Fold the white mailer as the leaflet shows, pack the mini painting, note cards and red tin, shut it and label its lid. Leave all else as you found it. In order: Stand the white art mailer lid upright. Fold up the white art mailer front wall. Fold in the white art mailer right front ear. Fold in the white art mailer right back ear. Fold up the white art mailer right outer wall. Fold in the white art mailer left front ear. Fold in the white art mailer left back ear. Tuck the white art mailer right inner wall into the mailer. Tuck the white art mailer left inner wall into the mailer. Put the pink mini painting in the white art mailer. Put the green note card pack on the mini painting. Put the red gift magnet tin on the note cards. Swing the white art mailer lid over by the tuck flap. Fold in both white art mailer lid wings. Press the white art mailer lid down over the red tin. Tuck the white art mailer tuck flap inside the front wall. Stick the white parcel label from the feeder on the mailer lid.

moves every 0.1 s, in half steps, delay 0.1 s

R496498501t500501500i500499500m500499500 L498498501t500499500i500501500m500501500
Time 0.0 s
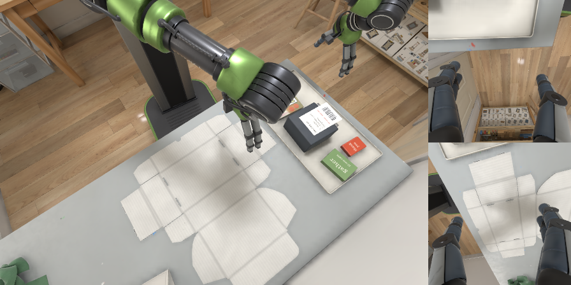C567 R510629318500600500545500411126t500425646i512574647m488574647e449550351 L593651392500600500455500589126t500575645i512426647m488426647e529572419

R490506485496490499500t500503501i500498501m500498501 L489498478495512496500t500497501i500503501m500503501
R478520459490476497500t500511504i500491503m500491503 L474500443484532489500t500488504i500509503m500509503
R466530433487462494500t500504500i500496500m500496500 L458496410478548488500t500495500i500505500m500505500
R456532420485452494500 L447490390478556488500t500494502i500505502m500505502
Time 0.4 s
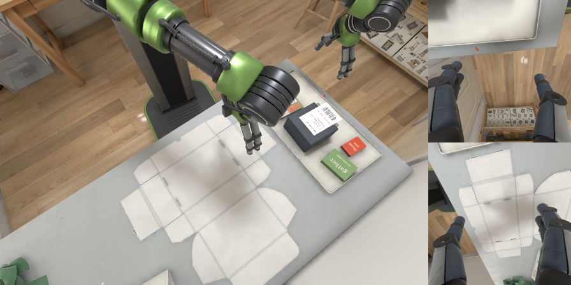C567 R509631315501600498551498414121t500431648i512569648m488569648e450549350 L592652388502600496463505593122t500569647i512431648m488431648e527573418

R448530415485446494500t500499497i500500498m500500498 L441478382483554493500t500488502i500510502m500510502
R446524417485442494500t500501499i500498499m500498499 L437470379490550497500t500499498i500501498m500501498
R443518418486442492500t500503499i500497499m500497499 L435466381494546500500t500502498i500499498m500499498
R440514422484442491500t500505500i500496500m500496500 L433464380495544503500t500505496i500498497m500498497
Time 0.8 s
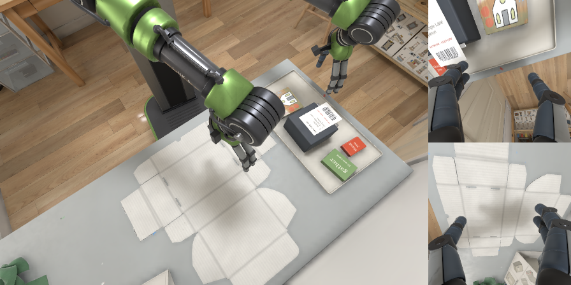C567 R502636301506599491573489432117t500432646i512567647m488567647e449546345 L584649369503599487491513599107t500562648i512438649m488438649e519576416

R438512423482442489500i500496500m500496500 L433466382493544502500t500499499i500502499m500502499
R433510426480442488500t500505500i500495500m500495500 L435470381488548499500t500496499i500504499m500504499
R429510427479442486500t500505500 L439480380481552495500t500495500i500504500m500504500
R429510427477442485500i500496500m500496500 L444488377475558491500t500496500i500505500m500505500
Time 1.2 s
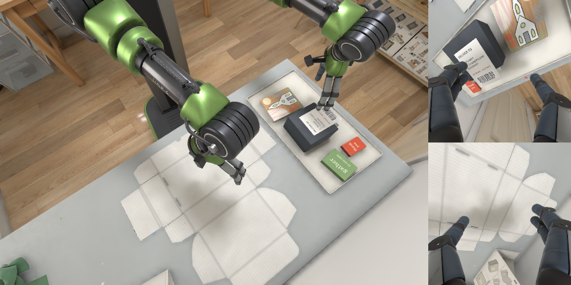C567 R494638289516598486589480459107t500438646i512561647m488561647e441555346 L574644350499599483515517597107t500563646i512439647m488439647e517574409

R429510427475440485500t500505500i500495500m500495500 L449494376468564487500t500495500i500505500m500505500
R429510427473438484500t500505500 L452498373464568486500t500495500i500505500m500505500
R431510427471438484500i500495500m500495500 L452498373461570483500t500495500i500505500m500505500
R431512427471436484500t500505500i500495500m500495500 L452498373461570483500t500495500i500505500m500505500
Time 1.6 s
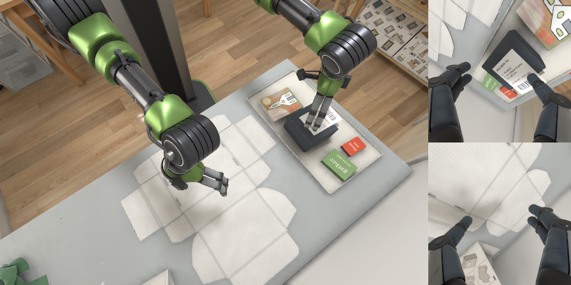C567 R483640277530594482595468492096t500443646i512557647m488557647e429565349 L566643330497595468548529583096t500557646i512444647m488444647e513574406

R433510428469438485500t500505500i500495500m500495500 L451494375463568484500t500495500i500505500m500505500
R433508428471440486500t500505500i500495500m500495500 L451492377467566485500t500495500i500505500m500505500
R443504443474452489500t500505500i500495500m500495500 L458492402474552489500t500495500i500505500m500505500
R462502463483470493500t500504500 L472492436483532493500t500491500i500507500m500507500
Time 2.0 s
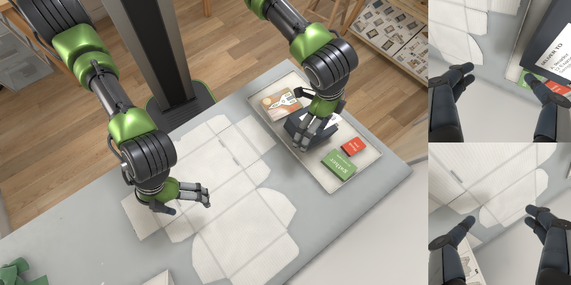C567 R474642265544588481588462528085t500449646i512551647m488551647e418571352 L559643310490588454576537554085t500552646i512449647m488449647e510573403

Rt500515499i500489500m500489500 Lt500482499i500514500m500514500
Rt500506500i500496500m500496500 Lt500495500i500504500m500504500
Rt500498500i500501500m500501500 L500498500t500505500i500497500m500497500
Ri500504500m500504500
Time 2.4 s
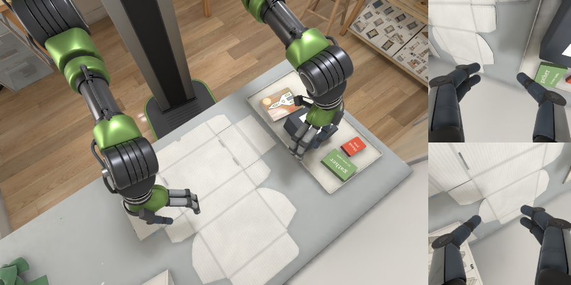C567 R470642262547586480584462538068t500459645i512544647m488544647e414572352 L557642304487586450581538544064t500540645i512459647m488459647e510572400

Li500495500m500495500
hold
hold
R497498503 L499496504
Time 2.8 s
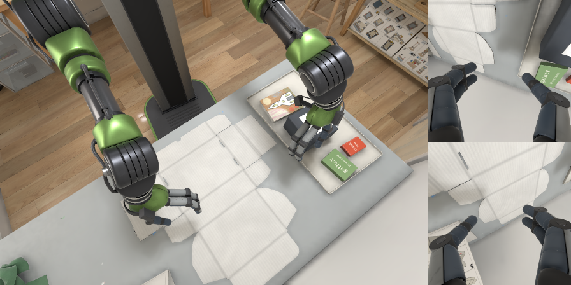C567 R470642262547586480584462538078t500452646i512547647m488547647e414572352 L557642304487586450581538544079t500549646i512453647m488453647e510572400

hold
hold
hold
R499498502 L498498501
hold
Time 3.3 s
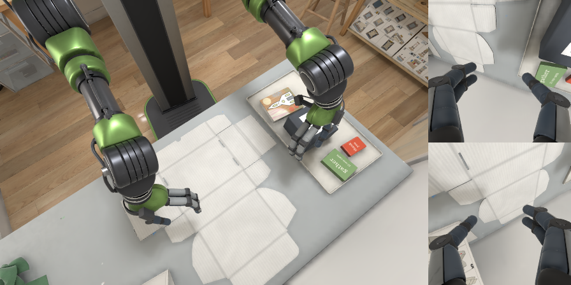C567 R470642262547586480584462538078t500452646i512547647m488547647e414572353 L557642305487586450581538544079t500549646i512453647m488453647e510572401

hold
B500499501
B499491504
B497478510
B496464517
B495453522
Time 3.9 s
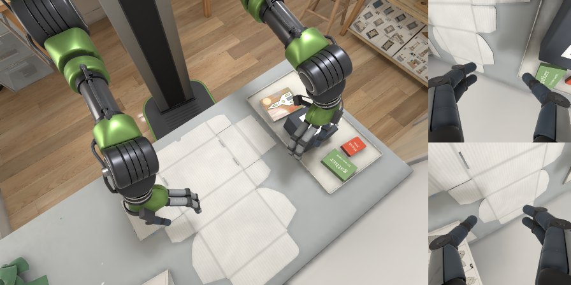C567 R470642261547586480584463539079t500452646i512547647m488547647e411572351 L556642305487586450580539545079t500549646i512453647m488453647e507572400

B494445526
B494441528
B494441528
B495446525
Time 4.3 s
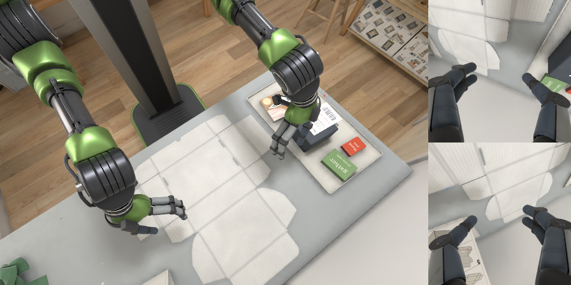C567 R460642256549586484581462545079t500451646i512547647m488547647e397572342 L543642306491586449577538551079t500549646i512453647m488453647e488572398

B496456521
B497468515
B498482509
hold
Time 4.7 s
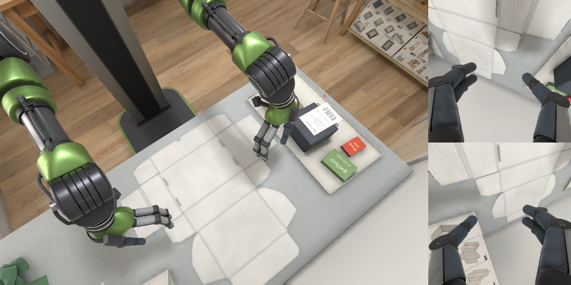C567 R454642251550586487578462550079t500451646i512547647m488547647e385572333 L532642306495586449574538556079t500549646i512453647m488453647e473572394

hold
hold
hold
hold
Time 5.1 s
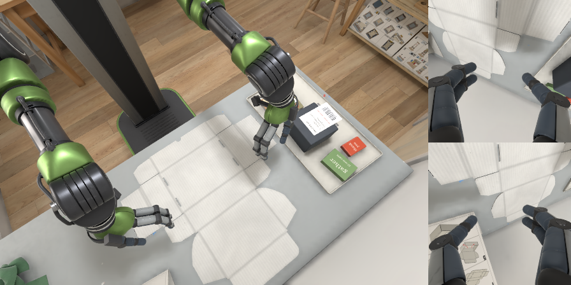C567 R455642251550586487578462551079t500451646i512547647m488547647e385572332 L533642307495586449573538556079t500549646i512453647m488453647e472572394

hold
R496502501 L496500501
R499514502e504512495 L499514502e504512495
R501532502e504530495 L501532502e504530495
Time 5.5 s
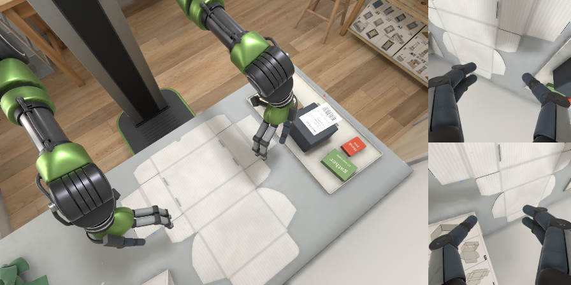C567 R454642251550586487578462551079t500451646i512547647m488547647e384572332 L532642306495586449574538556079t500549646i512453647m488453647e472572394

R501552502e504546495 L501552502e504546495
R499566502e504552495 L499566502e504552495
R498564501e504554495 L498564501e504554495
R498560501e504554495 L498560501e504554495
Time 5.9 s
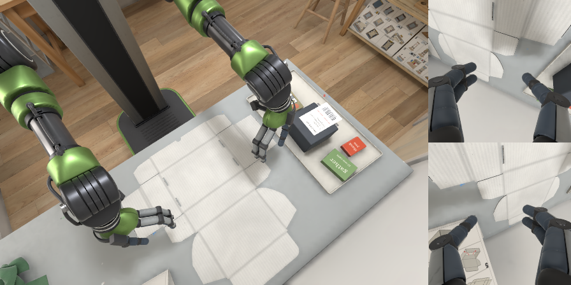C567 R454649251550586487578462551079t500451646i512547647m488547647e385578332 L533649307495586449574538556079t500549646i512453647m488453647e472578394

R498554501e503554497 L498554501e503554497
R498554501e503554497 L498554501e503554497
R499550502e503554497 L499552502e503554497
R499540502e501554498 L499540502e501554498
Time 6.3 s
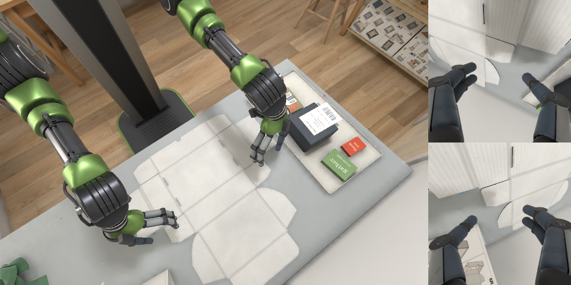C567 R454658251550586487578462551079t500451646i512547647m488547647e385587332 L533658307495586449574538556079t500549646i512453647m488453647e472587394

L499524502
R498510501
hold
hold
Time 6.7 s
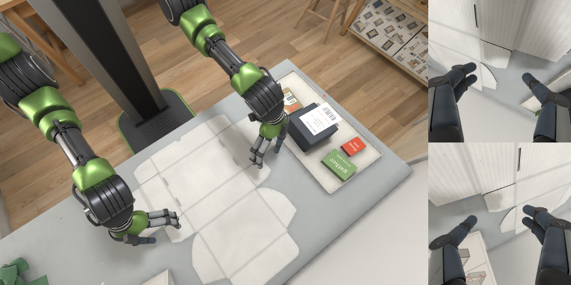C567 R454664251550586487578462551079t500451646i512547647m488547647e384594332 L533663307495586449574538556079t500549646i512453647m488453647e472594394

hold
hold
hold
R493518502502500501500 L491518502502500501500
R488536505 L486536505
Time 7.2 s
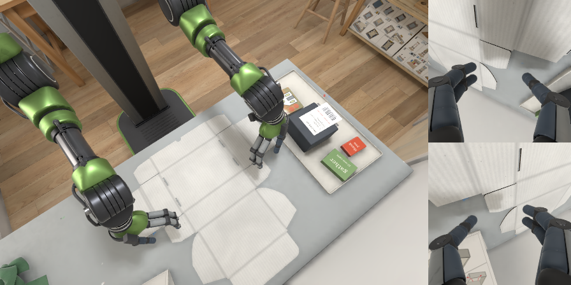C567 R454664251550586487578462551079t500451646i512547647m488547647e384594332 L533664307495586449574538556079t500549646i512453647m488453647e472594394

R485542508503500503500 L484544506504500501500
R487536511505500504500 L485536508503500503500
R488522513505500504500 L486522513505500504500
R487512517507500506500 L485512517507500506500
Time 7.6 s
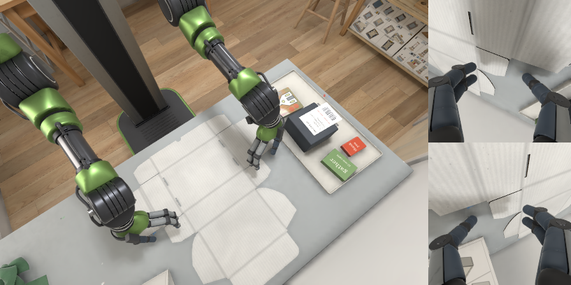C567 R452669252549586489578462550079t500451646i512547647m488547647e385594332 L531669307494587450573538557079t500549646i512453647m488453647e472594393

R482506522509500506500 L482506522509500506500
R477506525511500507500 L477504525511500507500
R464504532511500507500 L464504532511500507500
R452504541511500505500t500498500 L452504541509500506500
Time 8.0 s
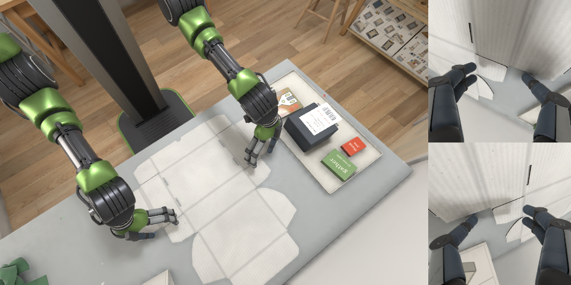C567 R450670254546588492579463549077t500453645i512547647m488547647e384594332 L529670310492588454573537558078t500548645i512453647m488453647e471594394

R438504554t500497500 L438504552507500506500
R427504561 L427504561t500502500
R427504563t500496500 L425504563
R430504560 L428504559
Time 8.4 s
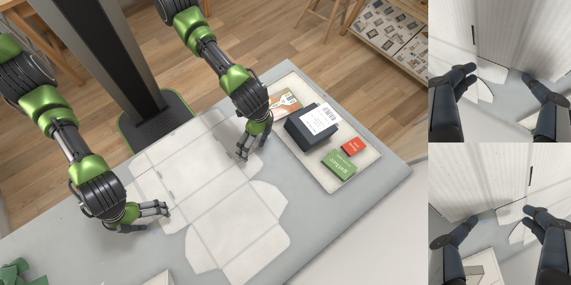C567 R442670261544590495580463548077t500453645i512547647m488547647e378598338 L521670316490590457572536559078t500548645i512453647m488453647e466598400

R445504549t500495500 L444504547t500502500
R459504537 L458504534t500502500
R475504522 L473504522
R488502515500502500500t500496500 L487500509499500504500t500499500i500501500m500501500
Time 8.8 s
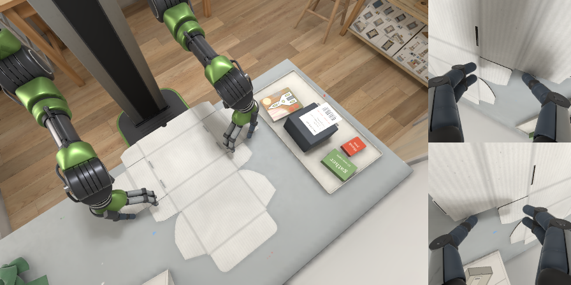C567 R433670268544590495580463548078t500452645i512547647m488547647e370603347 L512670324490590457572536559079t500548645i512453647m488453647e459602409

R500482523494502500500t500496500 L505484489495496509500t500500501
R512464541484504500500 L523468469489492518500t500497500i500504500m500504500
R519462576471508498500t500498500 L541466447478486529500t500493500i500505500m500505500
R521474612459510497500t500502500 L550476437469480539500t500484499i500511500m500511500
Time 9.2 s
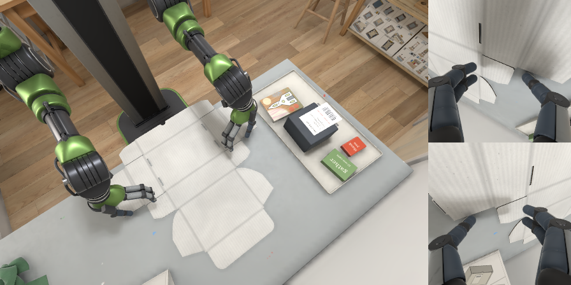C567 R433669271544590492580465548081t500449646i512547647m488547647e368604351 L511669323487589456570540560077t500548646i512454647m488454647e459602409

R518492640452512495500 L556486430462474548500t500498500i500503500m500503500
R515502651448510492500t500503500 L559492429460472549500t500494500i500506500m500506500
R512506655449508488500 L559494429459470551500t500502500i500501500m500501500
R510510654450504484500 L557498428460470549500t500497500i500504500m500504500
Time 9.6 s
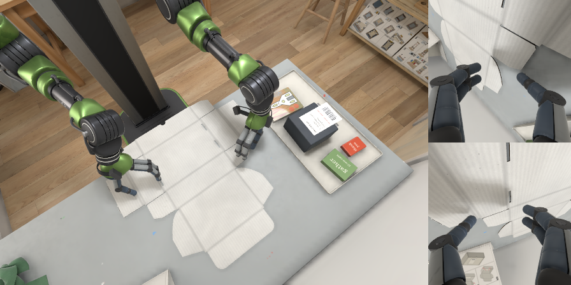C567 R436666289544585470583475550080t500450646i512547647m488547647e357607366 L519666312475575439551564558062t500540645i512460647m488460647e470598401

R507510649453502483500 L554504432459466545500t500494499i500504499m500504499
R506508645455500482500 L548512438462464541500t500498500i500502500m500502500
R506508645453498481500 L534512458471470529500i500501500m500501500
R505510649452496479500 L519508476
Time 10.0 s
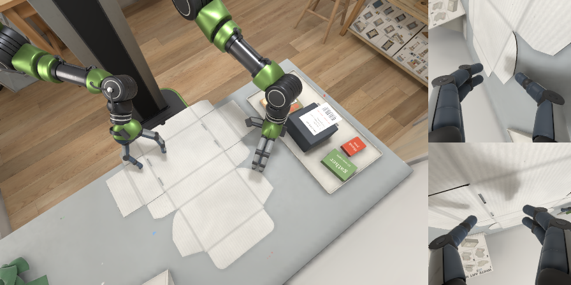C567 R437667312548570448583482553079t500451646i512547647m488547647e343606371 L528666300471552420523585547053t500535645i512464646m488464646e484588393

R505514650452494477500
R503518648453494475500 Lt500501500
R502514615465494478500
R500508570
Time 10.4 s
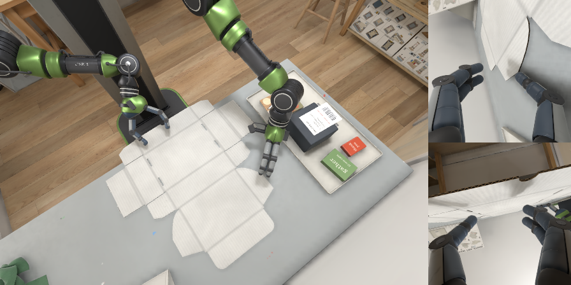C567 R438669334556549434580487559079t500451646i512547647m488547647e343606366 L531667297474544414513590542055t500536645i512464646m488464646e489583389

hold
hold
hold
hold
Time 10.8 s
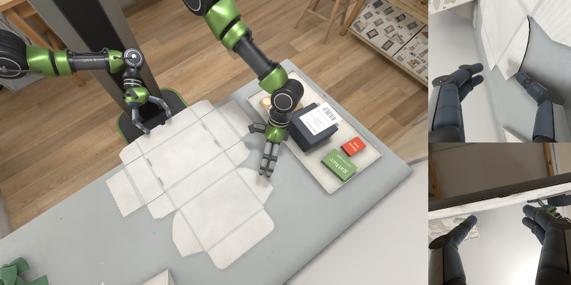C567 R439670343560539430578488561079t500451646i512547647m488547647e347606365 L531667297474544414513590542055t500537645i512464646m488464646e489583389

R499500502
hold
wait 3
R511516507 L499496504
R520532512
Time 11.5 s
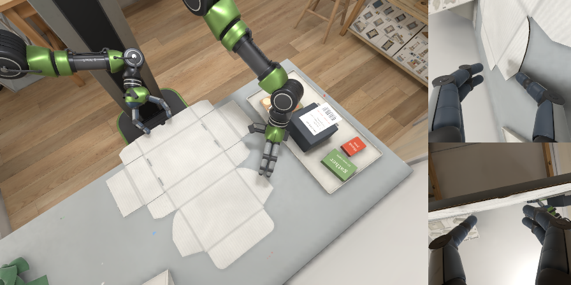C567 R439670343560539431578488561079t500451646i512547647m488547647e347606365 L531667297474544414513590542055t500537645i512464646m488464646e489583389

R522542512
R514540510 L496498499
R505528505 L482498491
L465498478
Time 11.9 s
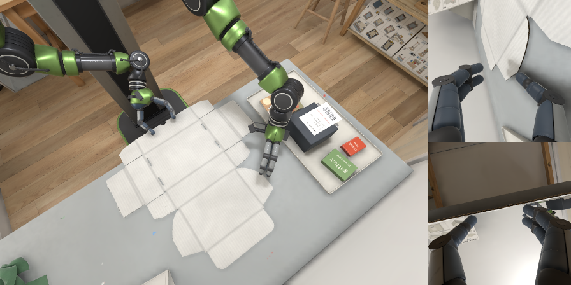C567 R442675344560539430578488561080t500450645i512547647m488547647e352607368 L531667297474544414513590542055t500537645i512464646m488464646e489583390

L450496470
R498502499t500502500 L447494467
R499488498 L459494476
R504472493t500502500
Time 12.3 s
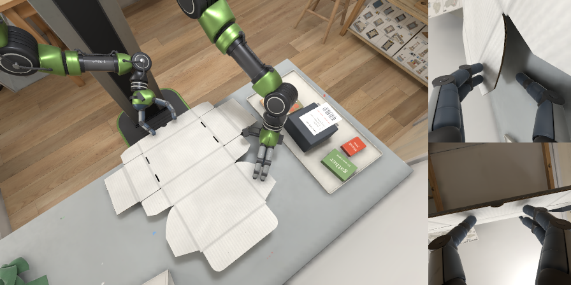C567 R442676345560539430578489561080t500450645i512547647m488547647e354607368 L525667293474544414513590542056t500537645i512464646m488464646e485585389

R521468468t500502500 L489496495
R541474441
R556484416
R562492409t500499500
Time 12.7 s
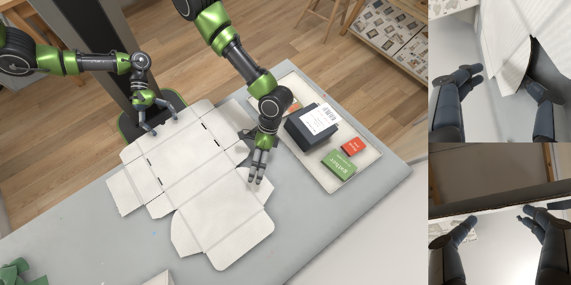C567 R444673341560540431578488561078t500452645i512547647m488547647e353607368 L522667291474544414513590542056t500537645i512464646m488464646e483587389

R553502421t500499500
R537512442
R522522466 Lt500499500
R509528482 L497490503498502499500
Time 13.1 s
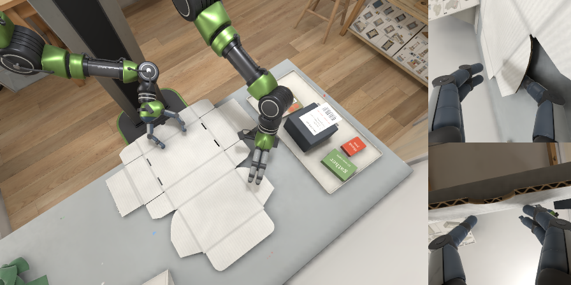C567 R453673328560539431578488561079t500451645i512547647m488547647e358606369 L522667291474544414513590542056t500537645i512464646m488464646e483587389

R502524492 L498456506493514502500
L500418508488530505500
R499518498 L500388516486544507500
Rt500500501 L496374522483554508500
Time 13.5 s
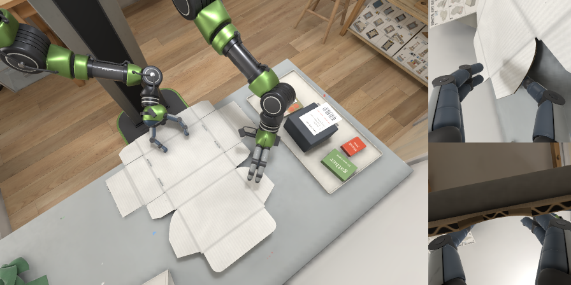C567 R455674326560538429579490561078t500452645i512547647m488547647e362606369 L522662292469542415514591539057t500538646i512464646m488464646e483587390

L487374534483560510500t500497500
L478376544484562512500t500496500
Rt500499501 L470384558484560512500t500495500
L462394571486554513500t500494500
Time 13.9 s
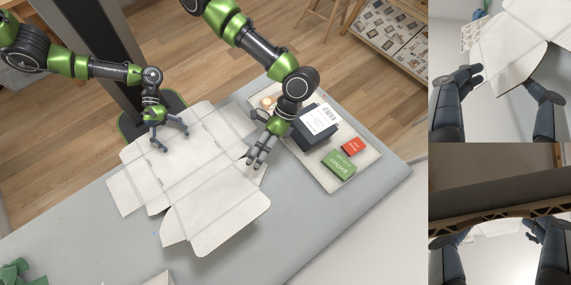C567 R455674327560538429579490561079t500451645i512547646m488547647e362606369 L520643297443533424520594526058t500540646i512464646m488464646e487585391

L452412584489544511500
L441432596493534511500
L430454603496522507500t500496499
Rt500500501i500501500 L425472608499514504500
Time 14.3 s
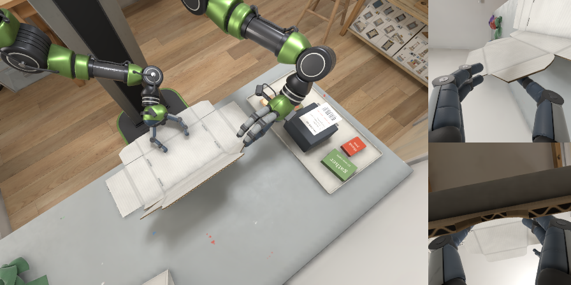C567 R455674327559538429579490561079t500451645i512547646m488547647e363606369 L513628309425525439520597515055t500536646i512464646m488464646e486588396

L421492609502506501500
L415508605505502495500
L413528592512496487500t500500499
L411548577518492478500t500501500
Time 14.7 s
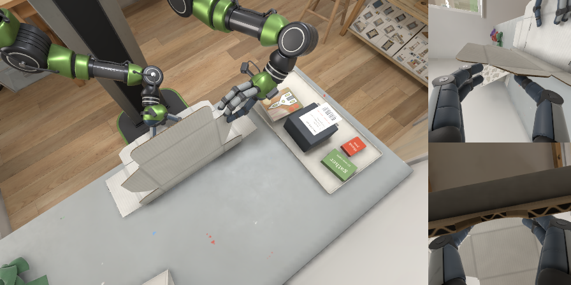C567 R455674327559538429579490560079t500451646i512547646m488547647e363606369 L501625326422525443521597514053t500534645i512464646m488464646e474598408

Ri500502501 L412570551525488469500
L417588525528484464500t500503501
L430592489528484466500t500503501
Ri500502500 L445588458525484469500t500503501
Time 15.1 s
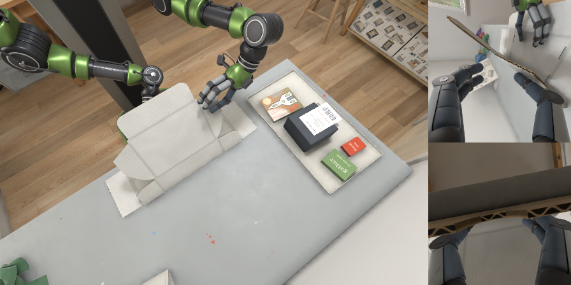C567 R455674327559538429579490561079t500451646i512547647m488547647e363606369 L488635336430542443533591527053t500534645i512464646m488464646e458605420

Rt500499501 L461582438523484475500t500503500
L470580426520484479500t500503500
L478574421517484482500
Rt500499500 L483570425515486483500
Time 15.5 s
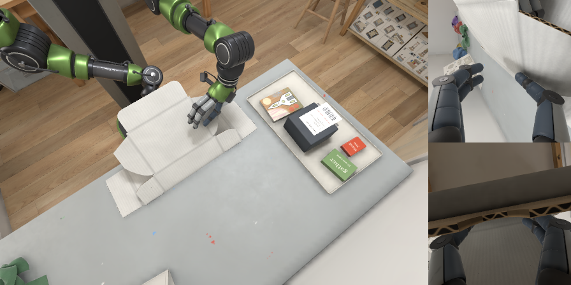C567 R455674327559538429579490561078t500452646i512547647m488547647e363606369 L481649328442559444542581541054t500536645i512464646m488464646e453605420

L488560439514488487500t500504501
Rt500499500 L489548458511490489500
L490534477t500508501
Lt500511501
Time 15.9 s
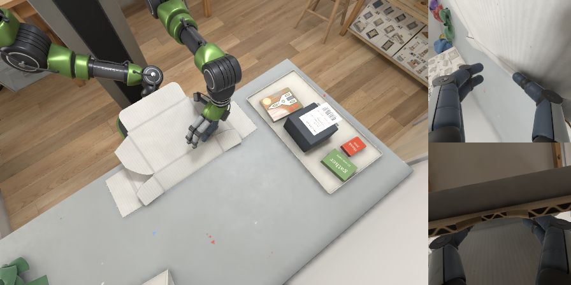C567 R455674327559538429579490561079t500451646i512547647m488547647e363606369 L479657318451568445546573550049t500531645i512464646m488464646e455604414

Lt500513502
Ri500503500 Lt500515502
L494514500t500517502
Lt500518502
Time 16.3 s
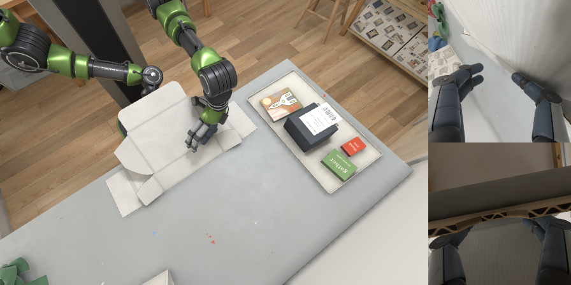C567 R455674327559538429579490561079t500451646i512547647m488547647e363606369 L479659317454570445547571552048t500529644i512464646m488464646e455604413

Lt500519502
Lt500520502
Rt500498500i500503499 L498508508500500506500t500520501
L509478529492506512500t500521501
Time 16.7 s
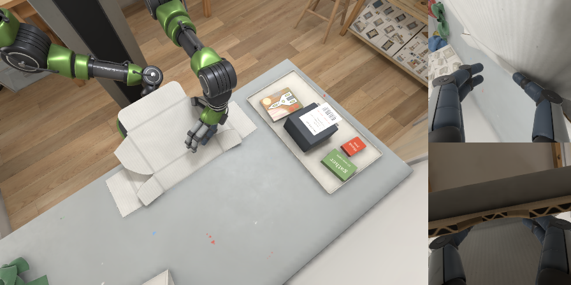C567 R455674327559538429579490561078t500452646i512547647m488547647e363606369 L479659316454570445547571552050t500532645i512464646m488464646e455604413

L525444552484514521500t500521501
Ri500502500 L546412566478520527500t500520500
L563394565472522534500
L581388545469522537500t500508499
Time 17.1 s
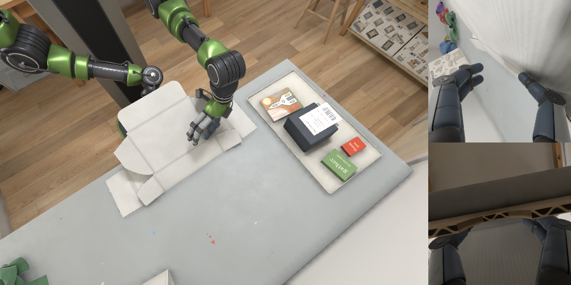C567 R455674326559538429579490561078t500452645i512548646m488547647e363606369 L481652321446563444544578545064t500545647i512464646m488464646e455605416

L593388523467522539500t500501500
L602402490469522537500t500494500
L609418459472520534500t500491500
Ri500502501 L611444429481516526500t500489500
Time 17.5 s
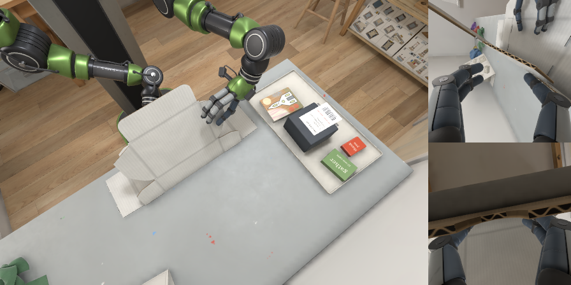C567 R455674327559538429579490561079t500451645i512547646m488547647e363606369 L494635327429541442532591526070t500551646i512464646m488464646e465602413

R496514499t500498501 L609466413487510517500t500490500
R493498504 L602488422494502509500t500492500
R486480513507500498500t500499500i500501500 L594500445500494500500
R473472522516512494500t500508500i500493500m500494500 L588504482504492495500
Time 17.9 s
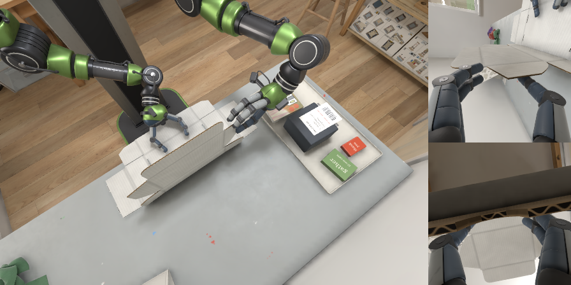C567 R455674327560538429579490561079t500451646i512548647m488547647e362606369 L511628315421527445522596515058t500539646i512464646m488464646e484590398

R463464529528528489500t500520498i500484499m500486499 L576500517506490493500t500501500i500499500m500499500
R453468535537538487500t500531494i500476497m500477497 L542504545512472508500
R449476534543544485500t500501500i500499500m500498500 L501512556518450524500t500503500i500497500m500497500
R447482533547546486500t500492501i500504501m500504501 L468522558525432538500
